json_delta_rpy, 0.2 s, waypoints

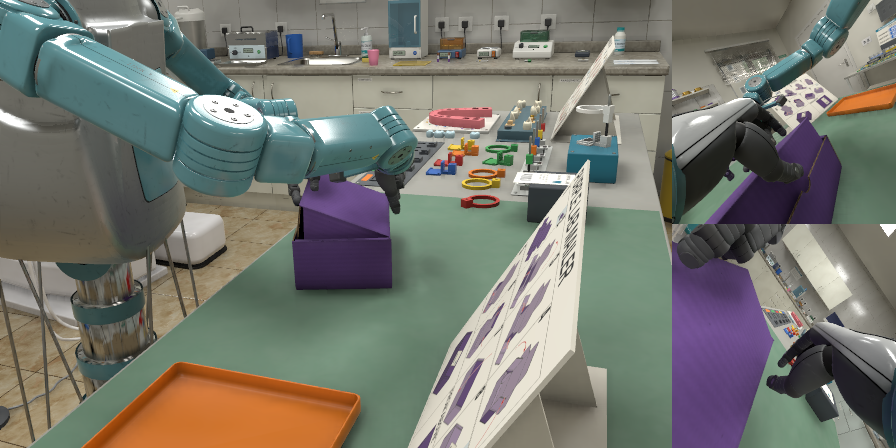R 528 19 948, 18 33 -93, 2 94 34, 10, tips 18 29 124, 15 65 126, 6 44 74. L 371 0 976, 10 -60 -79, -54 64 -55, 33, tips 12 -14 124, 15 -81 125, 6 -43 75. Base. Camera 468 -1057 1300, -4 94 -34, 100 3 -5

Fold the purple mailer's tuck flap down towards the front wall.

{"right": {"position": {"x": -20.0, "y": -0.8, "z": 39.0}, "rotation": {"roll": 0.0, "pitch": 0.0, "yaw": -0.1}, "grip": 0.09, "thumb": {"thumb_x": -2.0, "thumb_y": 0.0, "thumb_z": 0.0}, "index": {"index_x": 0.0, "index_y": -0.3, "index_z": -0.1}, "middle": {"middle_x": -0.1, "middle_y": 0.1, "middle_z": 0.0}}, "left": {"position": {"x": -10.0, "y": 19.0, "z": 15.0}, "rotation": {"roll": 0.0, "pitch": -0.1, "yaw": -0.1}, "grip": 0.34, "thumb": {"thumb_x": 2.0, "thumb_y": 0.0, "thumb_z": 0.0}, "index": {"index_x": 0.1, "index_y": 0.3, "index_z": 0.0}, "middle": {"middle_x": 0.0, "middle_y": 0.2, "middle_z": 0.0}}, "base": {"forward": 0.1, "left": 0.2, "turn_left": 0.0}}
